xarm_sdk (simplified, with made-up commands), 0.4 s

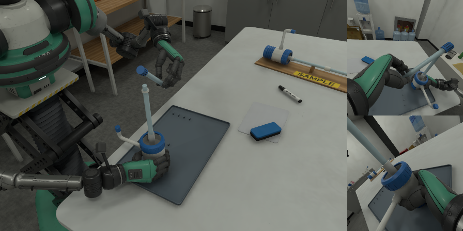R 491 34 51, -16 95 -28, 98 18 4, 41, tips 16 19 122, 21 77 124, 5 73 125, -11 79 122, -27 84 109. L 465 139 246, 3 -72 -69, -100 -3 -2, 7, tips 14 -35 124, 23 -57 126, 4 -56 126, -10 -43 56, -22 -42 51. Base. Camera 858 -426 667, -42 66 -63, 86 51 -4
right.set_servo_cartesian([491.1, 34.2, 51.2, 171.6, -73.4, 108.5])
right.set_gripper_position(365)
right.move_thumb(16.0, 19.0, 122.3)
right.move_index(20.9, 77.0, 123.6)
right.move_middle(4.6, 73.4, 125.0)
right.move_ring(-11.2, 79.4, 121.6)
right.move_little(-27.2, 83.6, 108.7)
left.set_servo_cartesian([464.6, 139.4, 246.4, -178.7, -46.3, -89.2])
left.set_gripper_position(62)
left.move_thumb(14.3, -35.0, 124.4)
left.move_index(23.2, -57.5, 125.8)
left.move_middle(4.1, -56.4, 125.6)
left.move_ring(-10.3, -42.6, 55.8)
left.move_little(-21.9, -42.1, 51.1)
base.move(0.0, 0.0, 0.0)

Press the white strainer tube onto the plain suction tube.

right.set_servo_cartesian([490.8, 33.9, 47.9, 171.8, -73.3, 108.4])
right.set_gripper_position(232)
right.move_thumb(19.0, 65.0, 104.4)
right.move_index(20.2, 51.7, 118.5)
right.move_middle(4.5, 63.6, 121.9)
right.move_ring(-10.9, 72.3, 120.7)
right.move_little(-27.2, 80.5, 109.1)
left.set_servo_cartesian([487.3, 81.2, 336.7, -177.9, -72.1, -89.0])
left.set_gripper_position(0)
left.move_thumb(18.9, -66.1, 110.4)
left.move_index(20.3, -40.8, 118.8)
left.move_middle(5.1, -42.8, 118.7)
left.move_ring(-10.5, -43.0, 55.7)
left.move_little(-21.4, -41.6, 51.9)
base.move(0.0, -0.1, 0.0)
